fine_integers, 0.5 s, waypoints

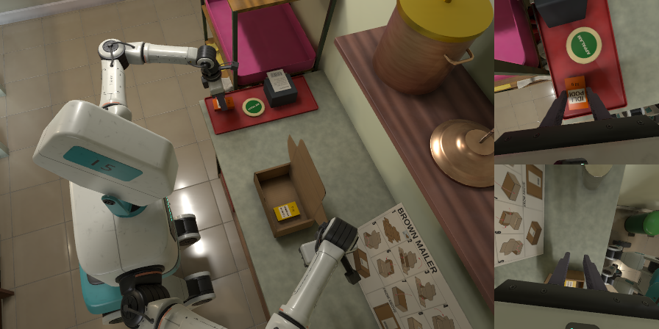R 499 -248 196, 0 0 -100, -100 0 0, 34. L 421 463 34, 17 -2 -98, -8 -100 0, 49. Base. Camera 229 -395 1215, 15 43 -89, 96 -29 2
49872,-24758,19573,-22213,22207,21,3363,42062,46305,3411,31172,-1266,2711,4863,0,0,0

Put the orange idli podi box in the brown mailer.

49854,-24777,19583,-22210,22203,21,3363,42811,41434,10811,31199,-899,2796,4628,3,-1,0
